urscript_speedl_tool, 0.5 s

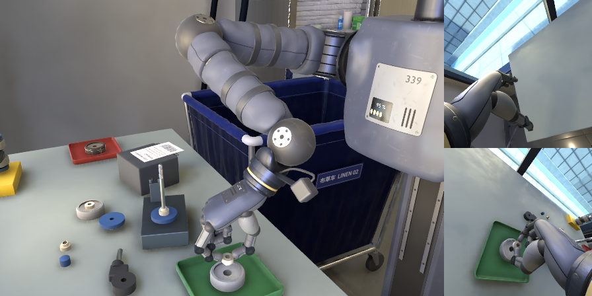R 5 417 513, 0 100 1, -98 0 -21, 6, tips 17 32 107, 18 61 107, 6 45 64, -10 42 58, -22 41 52. L 220 236 212, 0 100 0, 85 0 52, 96, tips 15 12 123, 21 -106 124, 4 -106 125, -13 -107 122, -28 -104 102. Base. Camera 465, 0 39 92, 100 1 0

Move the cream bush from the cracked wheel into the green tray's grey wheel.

speedl(in_tool([-0.009, -0.002, 0.037, 0.00, 0.00, 0.00]), a=5) # right
rq_move(255) # right
set_thumb([0.000, 0.000, 0.000]) # right
set_index([0.000, 0.000, 0.000]) # right
set_middle([0.000, 0.000, 0.000]) # right
set_ring([0.000, 0.000, 0.000]) # right
set_little([0.000, 0.000, 0.000]) # right
speedl(in_tool([0.000, 0.000, 0.000, 0.00, 0.00, 0.00]), a=5) # left
rq_move(0) # left
set_thumb([0.000, 0.000, 0.000]) # left
set_index([0.000, 0.000, 0.000]) # left
set_middle([0.000, 0.000, 0.000]) # left
set_ring([0.000, 0.000, 0.000]) # left
set_little([0.000, 0.000, 0.000]) # left
set_base([0.000, 0.000, 0.000])
